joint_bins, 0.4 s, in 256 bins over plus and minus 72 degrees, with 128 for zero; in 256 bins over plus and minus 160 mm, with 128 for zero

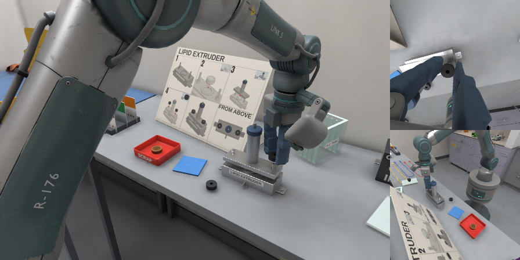R joints 30 33 83 0 64 -157, 562 -304 99, 0 0 -100, -79 -61 0, 27. Torso joints 31. Camera -7 -267 473, 84 26 -47, 28 -96 -4

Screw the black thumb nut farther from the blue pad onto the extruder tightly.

128 128 128 128 128 128 54 128
